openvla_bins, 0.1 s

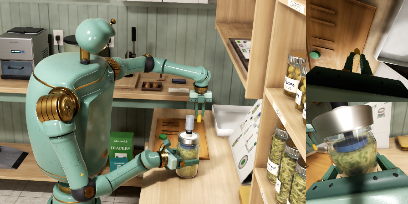R 156 230 1699, 89 -4 45, 44 33 -83, 98. L 240 61 2054, -1 93 36, 100 2 -4, 20. Base. Camera 901, 3 -93 -36

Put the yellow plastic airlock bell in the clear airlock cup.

128 128 128 128 128 128 203 124 123 111 127 129 130 33 128 128 128
